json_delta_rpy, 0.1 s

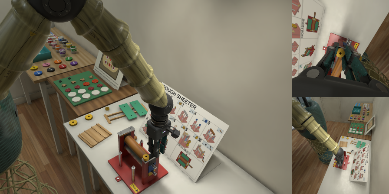R 681 -317 192, 0 0 -100, -96 -29 0, 21. Base. Camera 342 -882 913, 36 73 -58, 91 -42 3

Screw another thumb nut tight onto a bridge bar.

{"arm": {"position": {"x": -0.4, "y": 0.2, "z": 0.0}, "rotation": {"roll": -0.1, "pitch": -0.1, "yaw": 11.6}, "grip": 0.33}}
